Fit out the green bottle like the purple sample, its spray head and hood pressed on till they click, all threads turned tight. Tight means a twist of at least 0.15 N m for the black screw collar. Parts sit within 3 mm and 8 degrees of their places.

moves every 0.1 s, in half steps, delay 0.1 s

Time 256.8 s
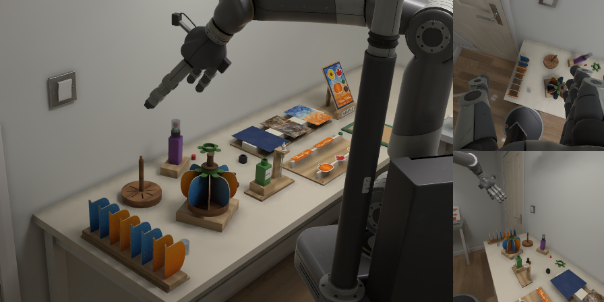C528 R479648608449582525545502589152t500408676i530590678m500590678r470590678e603588547

hold
B505500500
B518500500
B533500500
B544500500
B546500500
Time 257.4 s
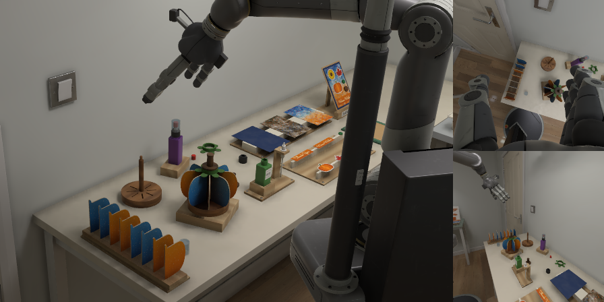C528 R475648620449582525545502589152t500408676i530590678m500590678r470590678e600588559

B539500500
B526500500
hold
hold
hold
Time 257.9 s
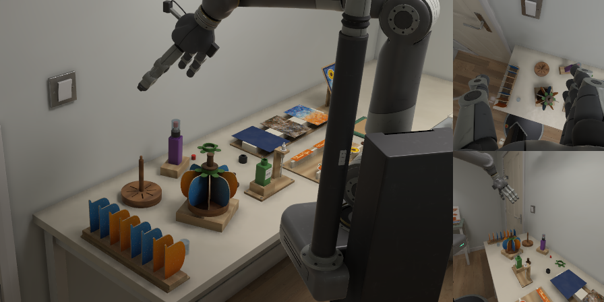C528 R472648632449582524545502589152t500408676i530590678m500590678r470590678e596588571

hold
hold
hold
hold
hold
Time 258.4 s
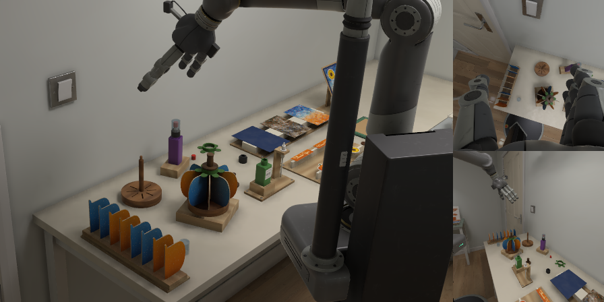C528 R472648631448582525545502589152t500408676i530590678m500590678r470590678e596588571

R503502503t500501500i500499500m500499500r500499500
R515508513499502499500t500509500i500491500m500491500r500491500
R532516527499506499500t500512500i500488500m500488500r500488500
R553528546499508496500t500511499i500489499m500489499r500489499
R569536556497510494500t500508499i500490499m500490499r500490499
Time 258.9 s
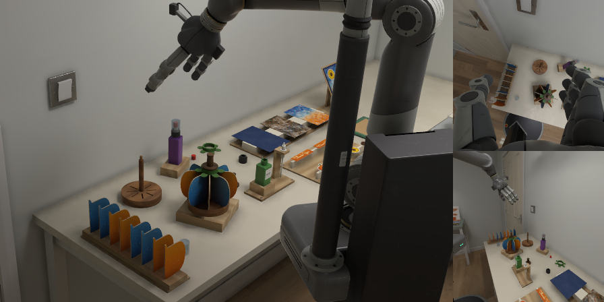C528 R479652638451583526548501587136t500419676i530578678m500578678r470578678e598588570

R574540562497512494500t500507500i500489500m500489500r500489500
R575540563499514493500t500507500i500488500m500488500r500488500
R575540563499514493500t500507500i500488500m500488500r500488500
R574540565499512493500t500507500i500488500m500488500r500488500
R574540565499512493500t500508499i500488500m500488500r500488500
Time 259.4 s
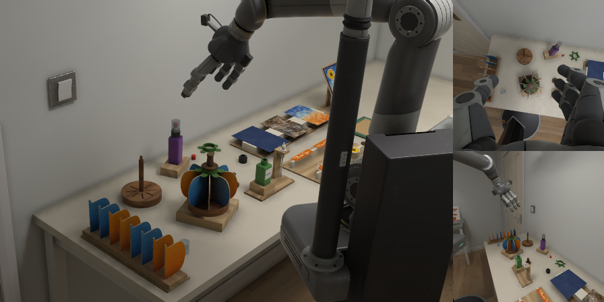C528 R501663655459586529558501581110t500428676i530561678m500561678r470561678e601588568

R575540563499514493500t500508499i500488500m500488500r500488500
R575540563499514493500t500509499i500488500m500488500r500488500
R575540563499512493500t500510500i500488500m500488500r500488500
R574540565500512494500t500511500i500488500m500488500r500488500
R575542563500514494500t500512500i500488500m500488500r500488500
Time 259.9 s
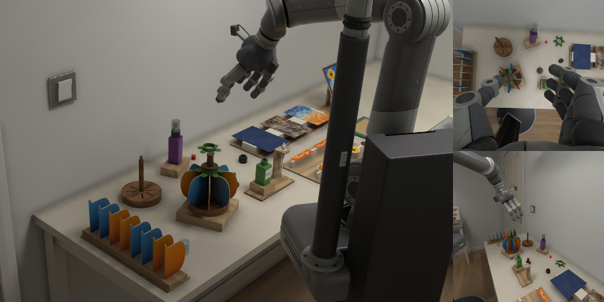C528 R522674673467589532568498574080t500441676i530544678m500544678r470544678e598588571

R574540562500514494500t500511500i500489500m500489500r500489500
R573540563502514493500t500512500i500495500m500495500r500495500
R575542563502514493500t500512500i500496500m500496500r500496500
R574542562501514496500t500512500
R570548560501512496500t500512500i500498500m500498500r500498500
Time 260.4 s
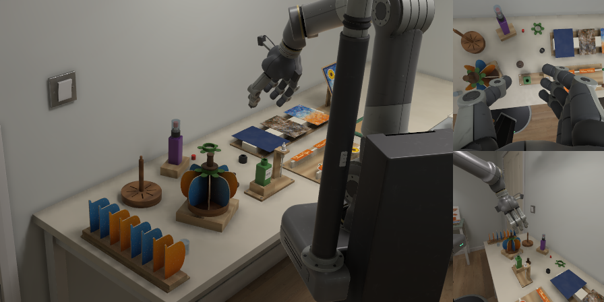C528 R543686690476590536577495564054t500457676i530534678m500534678r470534678e593588579

R566556556503512494500t500508499i500494499m500494499r500494499
R552564545501510496500t500502500i500499500m500499500r500499500
R539570532501508496500t500506498i500497499m500497499r500497499
R522562517t500502500i500502500m500502500r500502500
R508546506
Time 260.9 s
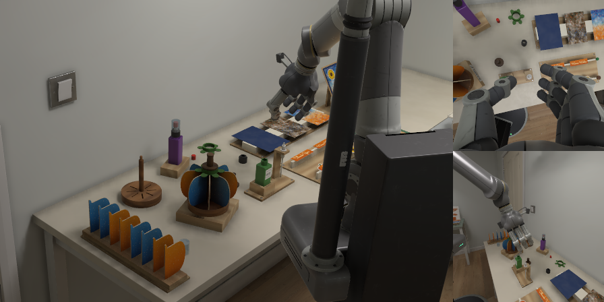C528 R557704701482591538581492558041t500466675i530530677m500530677r470530677e585590592

R500522500
R499506499
hold
hold
hold
R503518503t500507500i500493500m500493500r500493500
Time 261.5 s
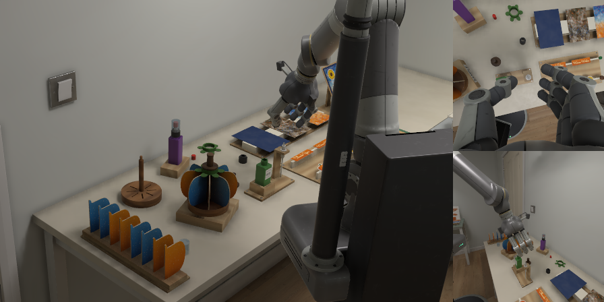C528 R557707701482591538581491558043t500466675i530532678m500532678r470532678e585590593

R504538507t500503500i500499500m500499500r500499500
R505556511t500515496i500493498m500493498r500493498
R507566510t500504500i500496500m500496500r500496500e475514543
R507568507t500503501i500497501m500497501r500497501
R504562504t500500502i500498501m500498501r500498501
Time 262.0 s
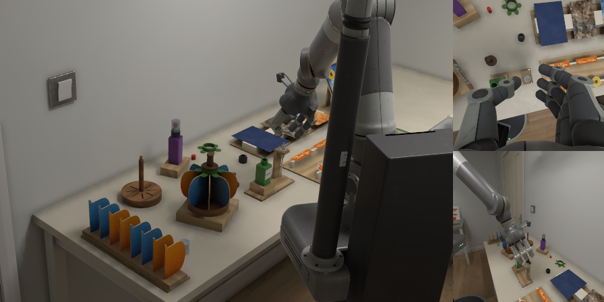C528 R558720704482591538581491558028t500475674i530526677m500526677r470526677e579594604

R504550501t500499501i500500501m500500501r500500501
R501536499t500514495i500492498m500492498r500492498
R500518500t500501500i500497500m500497500r500497500
Rt500510497i500495498m500495498r500495498
Rt500495502i500501501m500501501r500501501
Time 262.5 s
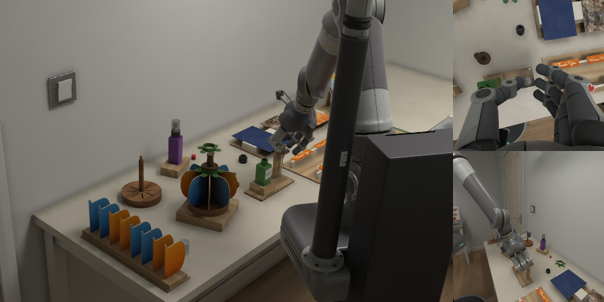C528 R559731704482591538581491558018t500480674i530521677m500521677r470521677e579596610

Rt500495502
hold
hold
R499498501t500504500i500495500m500495500r500495500
R499496501t500504500
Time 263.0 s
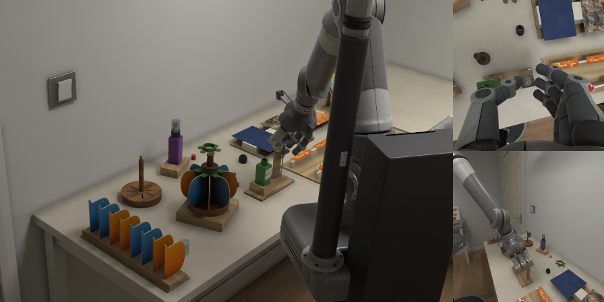C528 R559730704482591538581491558023t500476676i530522678m500522678r470522678e579596610

Rt500505500i500495500m500495500r500495500
Rt500504500i500495500m500495500r500495500
Rt500501500i500500501m500500501r500500501
Rt500503499i500498499m500498499r500498499
Rt500502500i500498500m500498500r500498500
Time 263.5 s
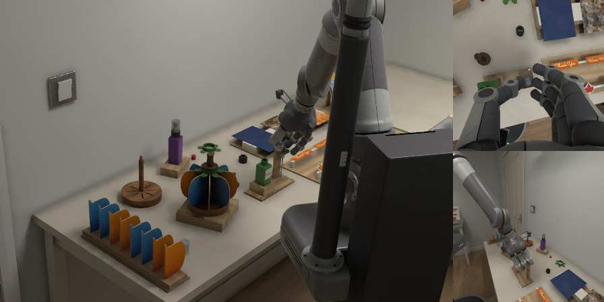C528 R559730704482591538581491558012t500481676i530516678m500516678r470516678e579596610

R500498500i500498499m500498499r500498499
Rt500503499i500497499m500497499r500497499
R500494500
R500478500t500504499
R500460500t500503499
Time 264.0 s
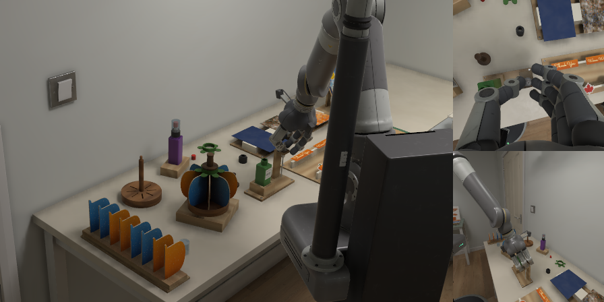C528 R559729704482591538581491558009t500483675i530513677m500515678r470513677e579595608

R500440500
R500426500m500497499
R500422500
R499422499
R493426493
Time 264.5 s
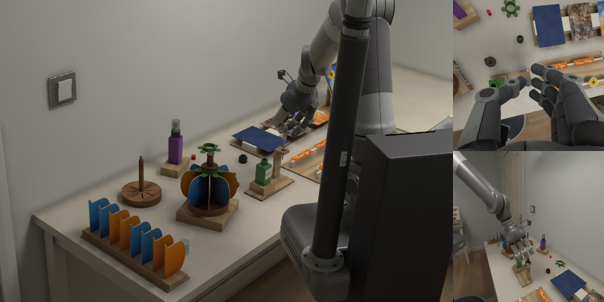C528 R558710704482591539581491558009t500483675i530513677m500515678r470513677e583591596

R486434483
R471466464
R455500448
R448518444
R451520444
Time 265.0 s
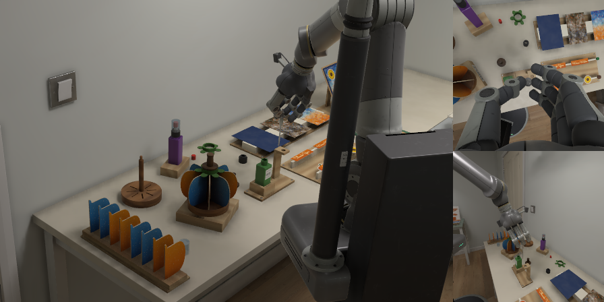C528 R551701695482591538581491558009t500483675i530513677m500515678r470513677e588589586

R462514456
R474510470
R487506484
R496502496
hold
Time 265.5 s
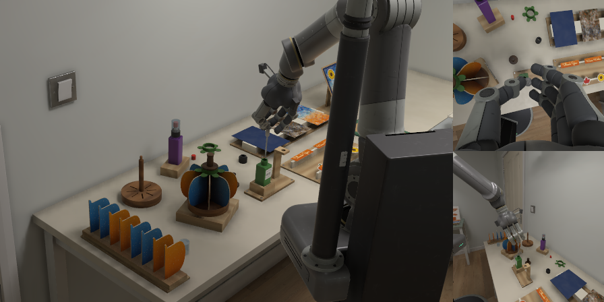C528 R543704686483591539581491558009t500483675i530513677m500515678r470513677e589588583

hold
hold
R500508500500500503500
R499516499
R499524499
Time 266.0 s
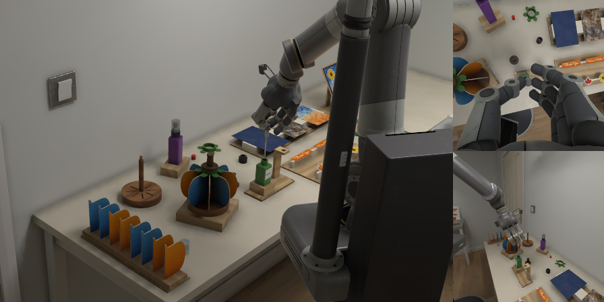C528 R543705686481590538581492558009t500483675i530513677m500515678r470513677e588588584

R500532500
R500546500
R500556500
R500560500
R500556500
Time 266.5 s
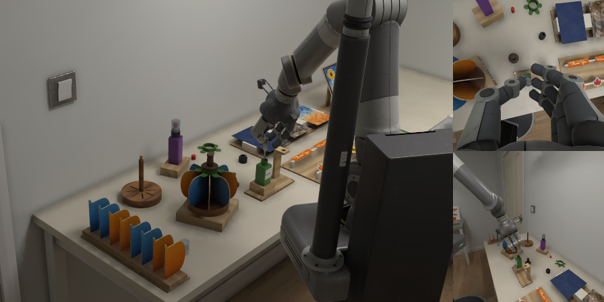C528 R542719686481591538581492558009t500483675i530513677m500515678r470513677e582590591

R501548499
R501538499
R500530500
R500524500
R500514500
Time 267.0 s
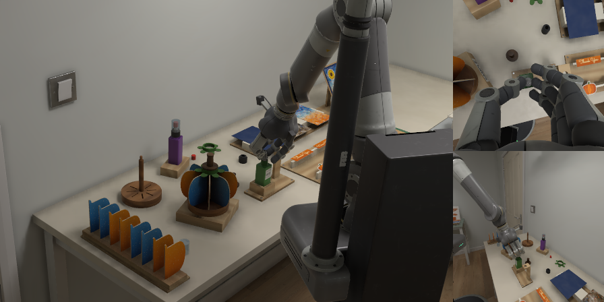C528 R542729686481590538581492558009t500483675i530513677m500515678r470513677e578592599

hold
hold
hold
R500502500t500502499
Rt500501500m500499500
Rt500499500i500501500m500501500r500501500
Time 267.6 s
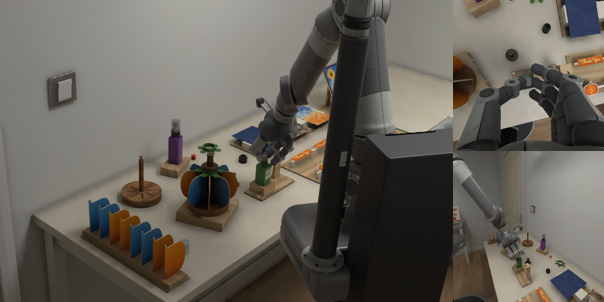C528 R543730686481590538581492558009t500483675i530513677m500516678r470513677e577592599

R500498500t500497500i500503500m500502500r500503500
R500480500t500496500i500504500m500504500r500504500
R499456501500494497500t500495500i500505500m500505500r500505500
R496438510502472487500t500488501i500513501m500512500r500513501
R493434524502448476500t500486501i500515501m500513500r500515501
R490460541499436470500i500513501m500511500r500513501
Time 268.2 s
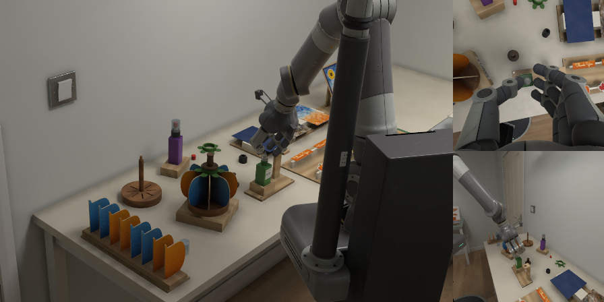C528 R542719688482591536571487569025t500475676i530522677m500524678r470522677e581591593

R485492551498434472500t500493500
R482516559498432472500t500496500
R479530565498428475500
R476542570498424475500i500501500r500501500
R476552579496418476500
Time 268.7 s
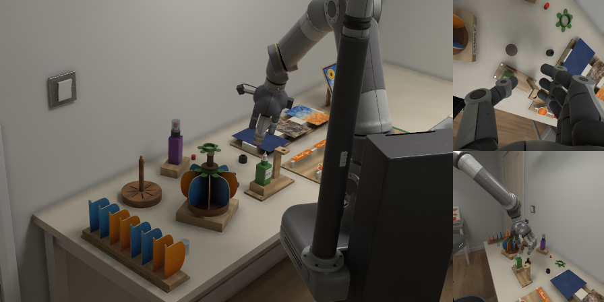C528 R537721703487596523507477597043t500466676i530532678m500532678r470532678e572599614

R475558580496414479500
R476560579495414480500
R476562576493414484500
R475568575493414487500
R481572566493420490500
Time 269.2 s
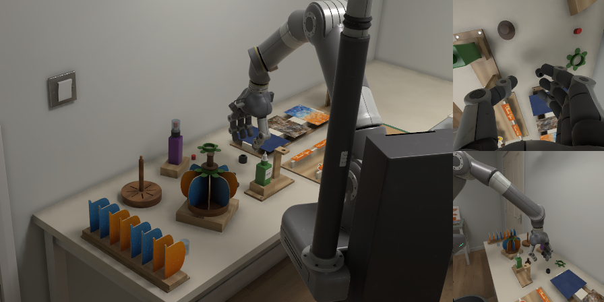C528 R531738725493599508429490570044t500465676i530532678m500533678r470532678e567621643

R487576544493436493500
R494572523496456496500
R497556508501480499500
R499536501503496500500
R499514499
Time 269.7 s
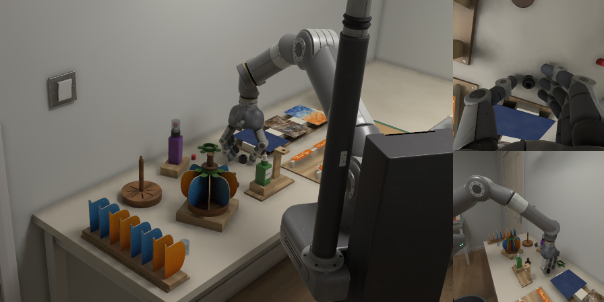C528 R529756733497600501406497534044t500465676i530532678m500533678r470532678e566638655

hold
hold
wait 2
Rt500505500i500495500m500495500r500495500
R499498499
R497498497t500505500i500495500m500495500r500495500
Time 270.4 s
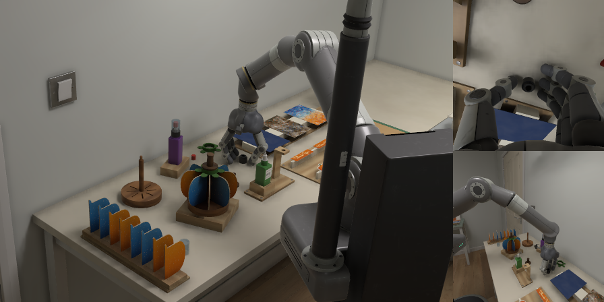C528 R528757733497600501406497534038t500468676i530529678m500529678r470529678e566638655

Rt500505500i500495500m500495500r500495500
R500500500t500505500i500495500m500495500r500495500
Rt500505500i500495500m500495500r500495500
Rt500505500i500495500m500495500r500495500
Rt500505500i500495500m500495500r500495500
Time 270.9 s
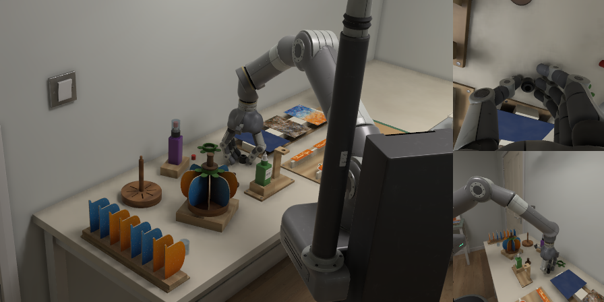C528 R528757733497600501406497534025t500475676i530522678m500523678r470522678e566637655

R500502500t500505500i500495500m500495500r500495500
R500498500t500505500i500495500m500495500r500495500
R500482500500494500500t500500499i500495500m500500499r500495500
R501460499500488500500t500499500i500495500m500501500r500495500
R503434492503472500500t500504498i500499499m500498499r500499499
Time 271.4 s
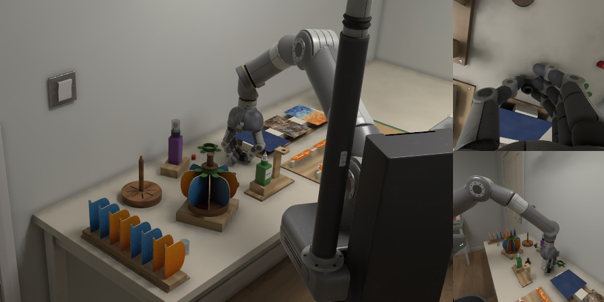C528 R528753733497600501405497530018t500478676i530515678m500519678r470516679e566635654

R506414483504454499500t500510497i500498498m500495499r500498498
R512408466508438500500t500513496i500497498m500493498r500497498e530424451
R519414448514426500500t500512496m500493498r500494498
R525428431518422499500t500511496i500497499m500492498r500492497
R527442421518420496500i500497499r500491497
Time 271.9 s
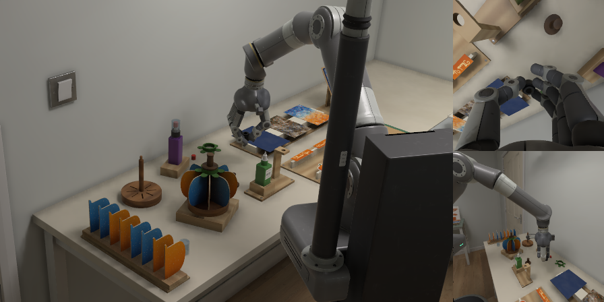C528 R532730721494599511405498469011t500483675i530512676m500518678r470518678e577613638

R527452418516420493500
R528454417510418490500m500492497
R528454417500418486500
R528454420492420483500
R525460425485422484500
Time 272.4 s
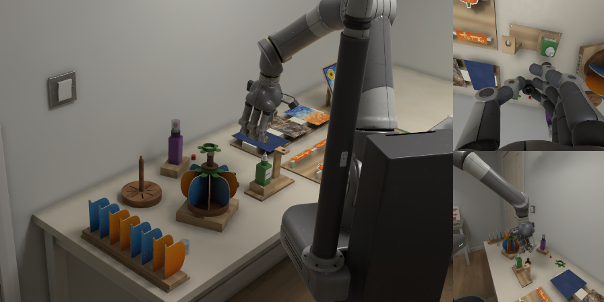C528 R540717698494599512456509410011t500483675i530510675m500517678r470517678e588598617

R522466431480426486500
R516482454483446488500
R507498476489468494500
R503508486492478497500
R504508487493480498500
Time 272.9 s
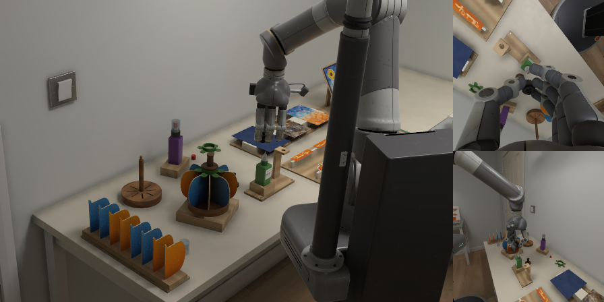C528 R543713686500600500502500400011t500483675i530510675m500517678r470517678e590596613

R506506486493480498500
R504508485493478498500e513506513
R503512486494478497500e532512524
R504520493496480499500e539518534
R504526496497484500500e533518534
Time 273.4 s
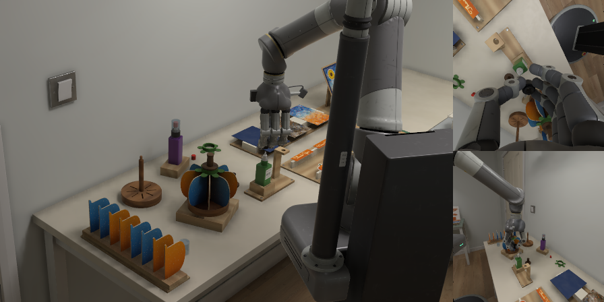C528 R545716682502600494523494403011t500483675i530510675m500517678r470517678e596599618

R500520497499490501500e519512523
hold
hold
hold
hold
hold
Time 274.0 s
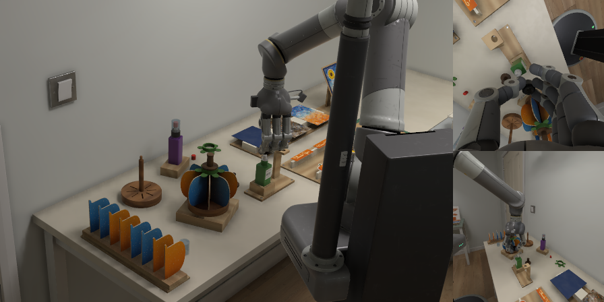C528 R545719682502600494527494404011t500483675i530510675m500517678r470517678e599600621

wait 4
R503504520493500498500e519526540
R507512538489500497500e536550574
R507530538490500498500t500508497m500492497r500490496e527550568
R504542521493502498500
R500540506497508500500
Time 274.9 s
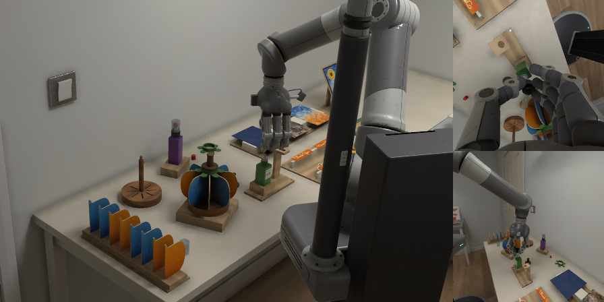C528 R546724688503599487527487405011t500483675i530510675m500517678r470517678e604610635

R500534500500520500500
R503526494500540500500
R503518492500556500500
R503510494501538499500
R501504499501512501500
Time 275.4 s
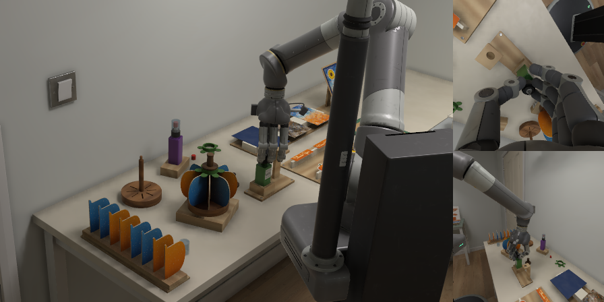C528 R546731688499599486495486401010t500483675i530510675m500516677r470517678e604610636

R500504500
R500502500500500500500
hold
R500504500
R501504499500502500500
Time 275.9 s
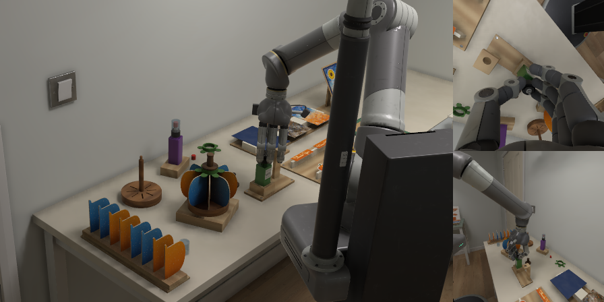C528 R546731687498599486492486401010t500483675i530510675m500516677r470517678e604610635

R501504496500522500500
R500504492499548499500
R499504490499574499500
R496504487500592500500
R496504484500600500500
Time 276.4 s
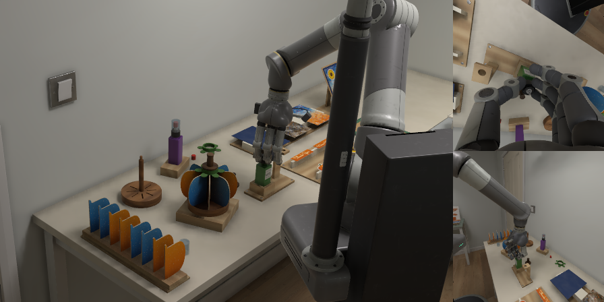C528 R546731686492599488451486414010t500483675i530510675m500516677r470517678e603606630

R493504487500600500500
R490504490500598500500
R490502490500598500500
R489502491500594500500
R487504496500590500500
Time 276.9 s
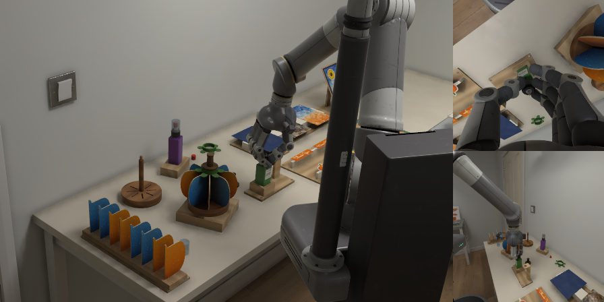C528 R543731683486599500401486491010t500483675i530510675m500516677r470517678e595599619

R487504498500586500500
R489502500499582501500
R490502501499582501500
R489502503500582500500
R490504504500580500500
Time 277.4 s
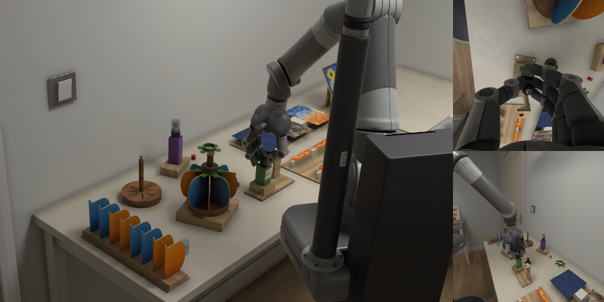C528 R540731684489599510426485566010t500483675i530510675m500516677r470517678e585597614

R491504506500580500500
R493502507499582499500
R493502510499586499500
R494504511500588500500
R497502511500592500500t500508498m500492497
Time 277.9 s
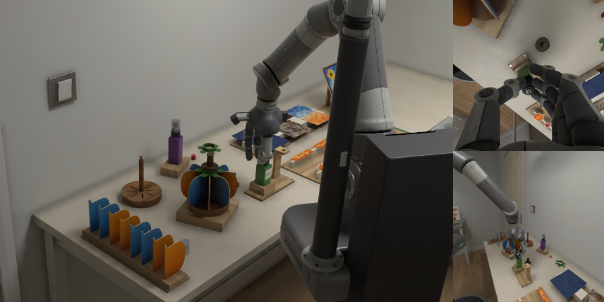C528 R538731686500599514497486599010t500483675i530510675m500516677r470517678e576598613

R500502511500596500500
R501504513501600499500
R504504513501600499500
R507504510500602500500e473518518
R510502510500602500500
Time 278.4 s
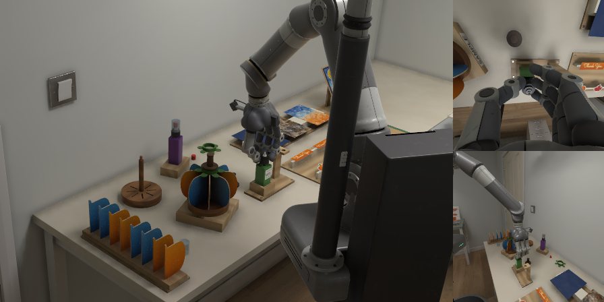C528 R539731690511599509578486560010t500483675i530510675m500516677r470517678e566601616

R513504507500600500500
R513504504500600500500
R513502502499602499500
R514502500499602499500
R514504497500600500500
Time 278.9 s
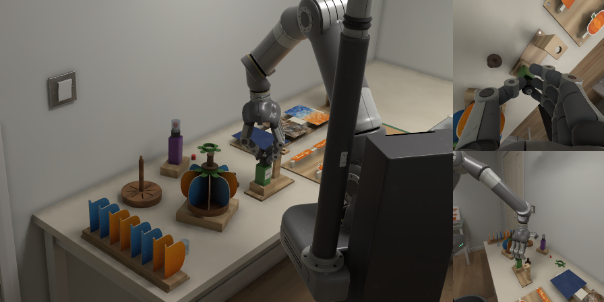C528 R543731691513599495594486468010t500483675i530510675m500516677r470517678e561605619

R513502493500600500500
R511502492500602500500
R510504490500602500500
R507502487500596500500
R504502490499576501500
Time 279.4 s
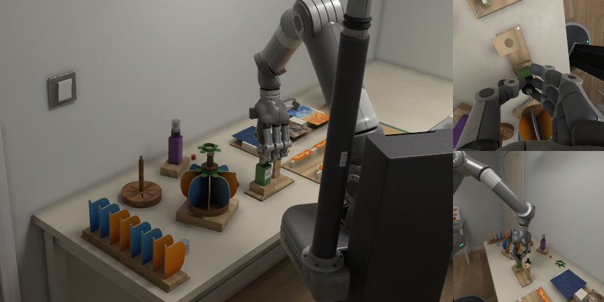C528 R546731689503599487526487404010t500482675i530510675m500516677r470517678e558606618

R502502493499554501500
R502502493499542499500e486500491
R500504492499540499500e455510482
R500504492500542500500e428524472
R499502493500544500500e413536468
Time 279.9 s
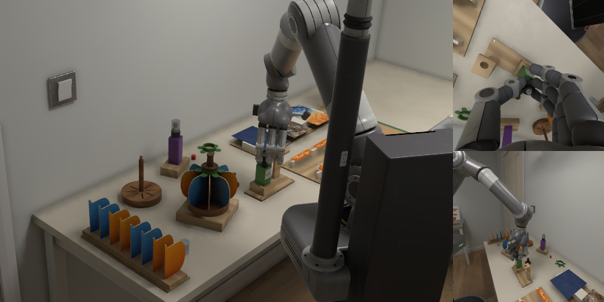C528 R546732687496599487476486404010t500482675i530510675m500516677r470517678e550607614

R499502493500544500500e409546469
R499502496500528500500e438534479
hold
hold
hold
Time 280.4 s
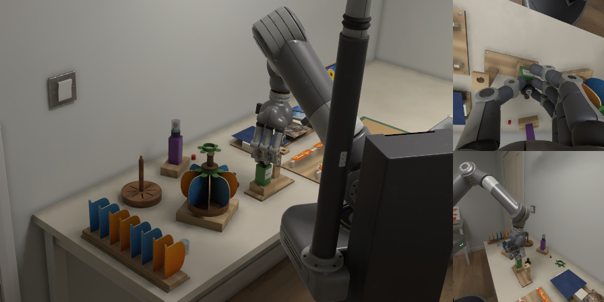C528 R546732686492599489452486413010t500482675i530510675m500516677r470517678e537614609

Rt500506497m500493497r500492497e490508501
R500504500500500500500t500502499m500497499r500497499
Rt500499500i500501500m500501500r500501500
R500502500t500498500i500502500m500502500r500502500
R500502500t500497500i500504500m500503500r500503500
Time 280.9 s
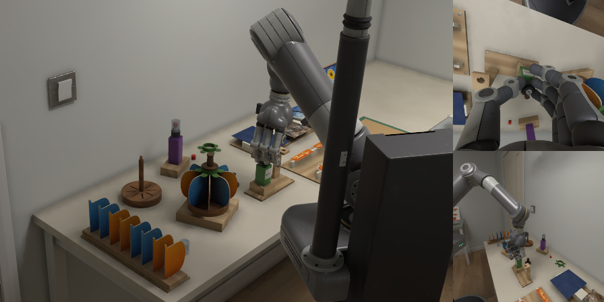C528 R546732686492599489451486414012t500481675i530510675m500517677r470518678e536615609

Rt500496500i500505500m500504500r500504500
Rt500488501i500514502m500512501r500511500
R500498500500496500500i500514502
R501498504500474500500t500492500m500507500r500506500
R501500507499446499500i500506501m500502500
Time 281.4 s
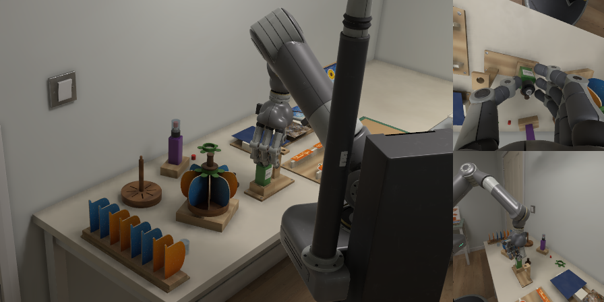C528 R546732686493599488455486412034t500471676i530524677m500528678r470528678e536614610

R498500513500420500500t500499500i500503501
R497500514500400500500
R494498514500394500500
R490500513500392500500i500501500
R489500511500392500500
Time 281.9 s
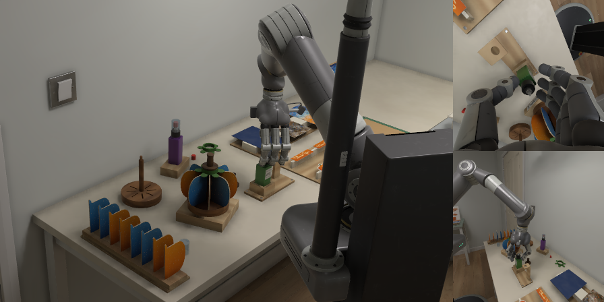C528 R545732689505599487539486409036t500469676i530528678m500529678r470529678e542612614

R489498508500392500500
R487498504500392500500
R484500501500392500500
R484500498500392500500
R485500496501392501500
